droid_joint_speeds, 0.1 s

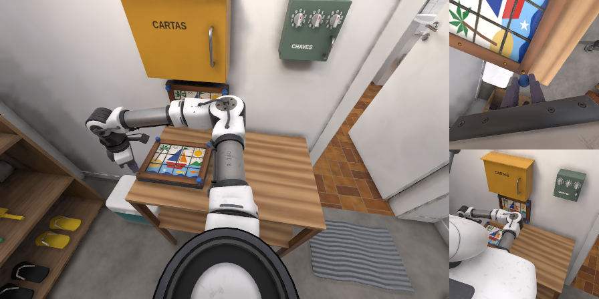R joints 6 95 -96 99 -86 84 152, 620 358 89, 0 0 -100, -86 -51 0, 20. Torso joints 644. Base. Camera 248 2 632, 65 1 -76, 2 -100 0

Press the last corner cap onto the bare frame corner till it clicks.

[-0.01, -0.01, -0.01, -0.03, 0.00, 0.00, -0.01, 1.00, 0.000, 0.000, 0.000, 0.00]
